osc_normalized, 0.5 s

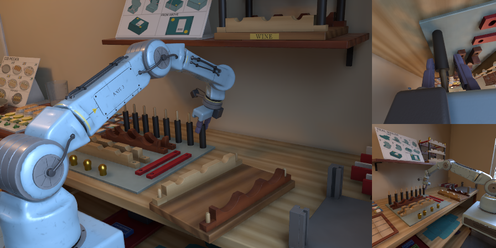R 748 75 85, 0 37 -93, -100 0 0, 35. Camera -258 -655 492, 74 60 -30, 61 -79 -6

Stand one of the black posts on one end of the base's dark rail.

[-0.001, 0.004, -0.009, 0.000, 0.000, 0.000, 1.00]
